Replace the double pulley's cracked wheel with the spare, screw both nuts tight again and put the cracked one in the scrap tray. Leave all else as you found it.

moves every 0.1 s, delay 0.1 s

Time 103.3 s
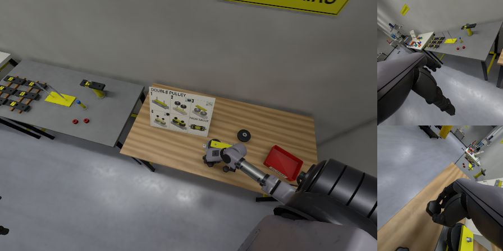C563 R536736304500600499402500521027t515525624i523571626m505562624r488543556l472540551e600646246 L351643243500600500568500427096t515512623i526395624m505394625r484394622l460398603e424632181

R500536500501520500500t502513497i499488497m500499500
R499525500t502512498i499489498
R500513500m500499500
Rt502512497i499487497
R501501500t502511497i499489497
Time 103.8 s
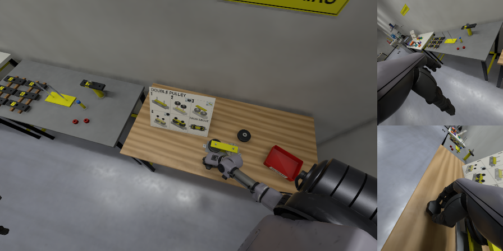C563 R536750304500600499410500544028t515524625i523571626m505563625r488543556l472540551e589650242 L351643243500600500568500427096t515512623i526395624m505394625r484394622l460398603e424632181

R500501500501500500500t502509498i499490498m500501500
Rt502511498i499489497m500500499
Rt502516496i499487496m500498499
Rt501514497i499489497m500497499
Rt500505499i500496499m500499500
Rt500499500i500500501m500501500
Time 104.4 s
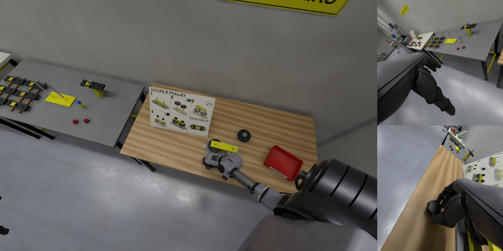C563 R536750304500600500410500544028t515524624i523570626m505563624r488543556l472540551e589650242 L351643243500600500568500427096t515512623i526395624m505394625r484394622l460398603e424632181

Ri500501500m500502500
Rt500499500i500501500
Rt500499500i500501500m500502501
R500499500t501497500i500503500m500503500
R500494500t501494500i501506500m500509501r500499503l500499502
R500487500500501500500t500491500i501507499m500513500r500499505l501498505
R501476500500509500500t500490500i501508499m500514500r500499505l501498506
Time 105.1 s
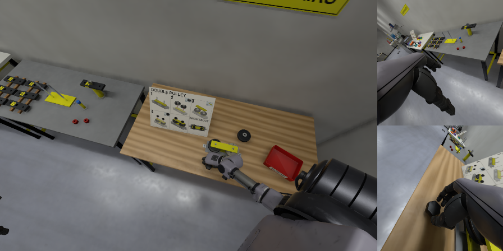C563 R536748304500600500410500544042t516517624i523577626m505571625r488542558l472539552e590649241 L351643243500600500568500427096t515512623i526395624m505394625r484394622l460398603e424632181

R501466500500519500500t500490500i501509499m500512500r500499505l500499505
R502462502500528500500t500490500i501510500m500511500r500499505l500500503
R505464507500533500500t500489500i501510500m500511500r500499504l500500502
R512472516500537500500t500489500i501510500m500511500
R519481524501539500500t500491500i501508500m500509500
